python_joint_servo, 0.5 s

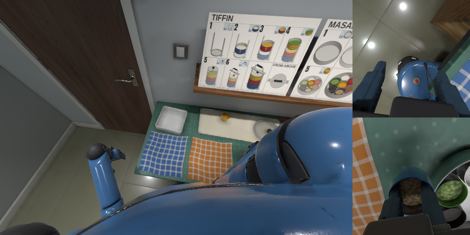R joints 69 -5 117 0 -112 -44, 194 -511 101, 0 0 -100, -43 -90 0, 28. L joints 8 -9 121 1 -104 -8, 398 255 105, 15 0 -99, 0 -100 0, 70. Torso joints 719. Base. Camera 98 -20 853, 53 -16 -83, -28 -96 0
right.servo_j([1.205, -0.079, 2.039, 0.003, -1.957, -0.763])
right.gripper.move(0.028)
left.servo_j([0.140, -0.157, 2.118, 0.024, -1.815, -0.134])
left.gripper.move(0.070)
torso.move(0.719)
base.move(0.000, 0.000, 0.000)

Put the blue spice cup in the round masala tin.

right.servo_j([1.577, -0.051, 2.011, -0.004, -1.955, -1.137])
right.gripper.move(0.031)
